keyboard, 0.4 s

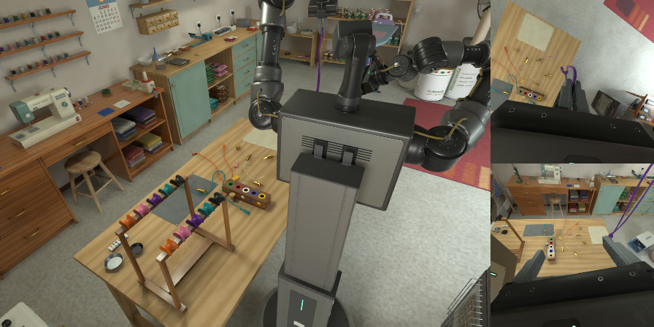R 349 460 1037, -66 50 56, 50 -27 82, 110. L 316 334 1336, 17 94 28, 94 -7 -32, 5. Base. Camera 1112, -3 61 79, 100 5 0

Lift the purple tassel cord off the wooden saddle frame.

L> a1 r1 x4 B 23 0 -0.3
